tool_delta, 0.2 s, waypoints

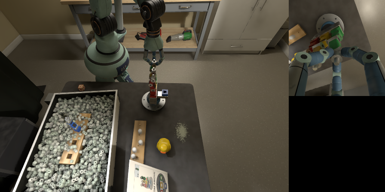R 26 505 586, 2 100 -4, 89 0 45, 18, tips 0 -16 146, 15 9 146, -16 9 146. Base. Camera 802, -4 81 59, 100 5 0

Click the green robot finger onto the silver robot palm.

R500500507500500500485t500522487i475484482m527484480
